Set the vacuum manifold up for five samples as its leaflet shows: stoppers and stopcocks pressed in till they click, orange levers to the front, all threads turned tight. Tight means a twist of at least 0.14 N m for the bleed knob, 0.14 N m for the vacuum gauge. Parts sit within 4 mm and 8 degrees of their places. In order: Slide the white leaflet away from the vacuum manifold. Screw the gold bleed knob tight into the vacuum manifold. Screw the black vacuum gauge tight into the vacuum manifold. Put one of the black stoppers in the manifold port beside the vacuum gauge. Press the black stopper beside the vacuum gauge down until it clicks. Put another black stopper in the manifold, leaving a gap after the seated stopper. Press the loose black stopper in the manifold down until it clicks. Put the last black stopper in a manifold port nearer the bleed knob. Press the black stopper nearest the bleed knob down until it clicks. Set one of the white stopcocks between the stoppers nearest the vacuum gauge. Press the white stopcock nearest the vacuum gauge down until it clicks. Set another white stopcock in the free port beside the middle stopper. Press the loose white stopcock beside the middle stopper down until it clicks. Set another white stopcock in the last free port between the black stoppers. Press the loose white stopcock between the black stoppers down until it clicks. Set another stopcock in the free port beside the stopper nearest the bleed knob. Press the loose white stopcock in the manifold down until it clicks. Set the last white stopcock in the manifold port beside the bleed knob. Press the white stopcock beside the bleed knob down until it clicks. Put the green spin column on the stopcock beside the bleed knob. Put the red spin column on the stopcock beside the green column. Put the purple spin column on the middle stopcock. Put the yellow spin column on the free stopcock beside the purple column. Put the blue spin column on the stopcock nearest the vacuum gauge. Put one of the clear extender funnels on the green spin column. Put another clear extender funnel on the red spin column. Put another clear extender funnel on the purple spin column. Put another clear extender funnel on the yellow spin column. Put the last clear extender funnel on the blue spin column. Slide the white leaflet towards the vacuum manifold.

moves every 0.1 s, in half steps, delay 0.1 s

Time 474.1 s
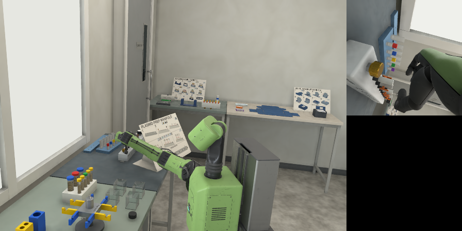C515 R427669727533538586408494538021t517521606i517573608m506543574r490540565e497667645

R488478420
R487486416
R488492420
R491496436500498500500
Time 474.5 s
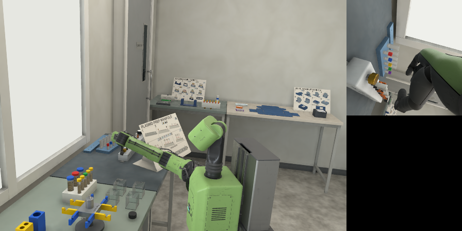C515 R424666710534538586408494539021t517521606i517573608m506543574r490540565e499668645

R493496455
R498498475
hold
R499500498500500500500
